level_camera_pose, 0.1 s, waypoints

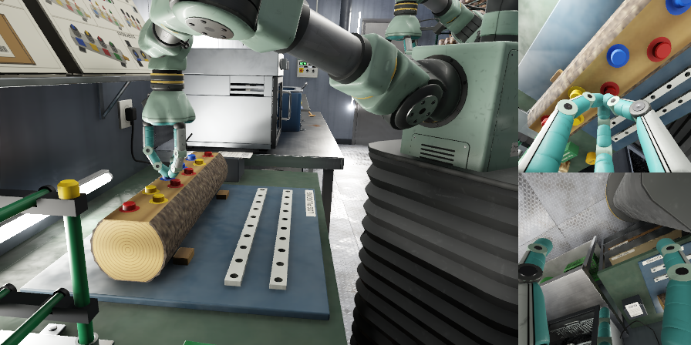R 392 -7 1079, 0 100 0, -88 0 -47, 142, tips 0 -82 147, 71 41 147, -71 41 147. L -165 183 687, 0 100 -1, 34 1 94, 0, tips 0 4 146, 5 -5 146, -6 -5 146. Base. Camera 331, 1 26 97, 100 -2 0
R598498520500600500412500453142t500500500i500500500m500500500 L459546422500600499534501594000t500500500i500500500m500500500 B500500500

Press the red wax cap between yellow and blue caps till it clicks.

L460551424500600499535500594025t500480487i477515481m523515481
